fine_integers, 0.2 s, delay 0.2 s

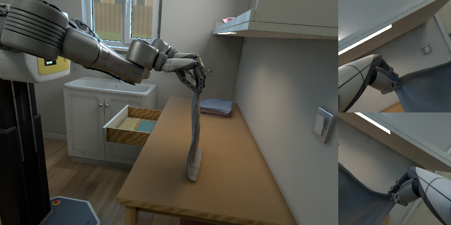R 738 -116 1186, 55 14 -82, 83 1 56, 0, tips 17 42 135, 26 54 136, 9 54 136, -12 51 132. L 736 108 1186, 55 -19 -81, -83 0 -56, 0, tips 17 -39 135, 25 -55 136, 8 -54 137, -11 -52 132. Base. Camera 735 -912 1363, -11 94 -33, 99 14 8
73790,-11575,118635,18796,19763,7261,0,1706,4195,13488,2643,5368,13562,899,5424,13621,-1164,5090,13159,73557,10775,118555,-18899,19948,-7797,0,1652,-3893,13536,2509,-5470,13591,774,-5351,13654,-1134,-5178,13173,0,0,0

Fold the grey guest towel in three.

70087,-11651,115672,18960,19866,7178,16,2206,7797,11691,1913,3311,12570,532,4272,12917,-1165,5086,13160,69836,10907,115711,-19033,20069,-7580,0,2131,-7766,11742,1933,-3397,12571,487,-4116,12972,-1135,-5263,13167,11,8,1
